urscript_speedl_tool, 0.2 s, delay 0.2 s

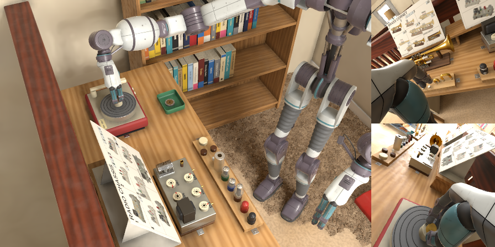R -305 1263 1270, 0 100 2, 25 2 -97, 14, tips 21 39 153, 34 73 154, 9 73 154. L 463 1192 681, 0 100 0, 68 0 73, 119, tips 21 14 152, 30 -130 154, 6 -130 154. Base. Camera 1404, 0 75 66, 100 0 0

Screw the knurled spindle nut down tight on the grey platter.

speedl(in_tool([-0.002, -0.001, 0.000, -0.02, 0.01, 1.83]), a=5) # right
rq_move(254) # right
set_thumb([0.000, 0.000, 0.000]) # right
set_index([0.000, 0.000, 0.000]) # right
set_middle([0.000, 0.000, 0.000]) # right
speedl(in_tool([0.000, 0.000, 0.000, 0.00, 0.00, 0.00]), a=5) # left
rq_move(0) # left
set_thumb([0.000, 0.000, 0.000]) # left
set_index([0.000, 0.000, 0.000]) # left
set_middle([0.000, 0.000, 0.000]) # left
set_base([0.000, 0.000, 0.00])
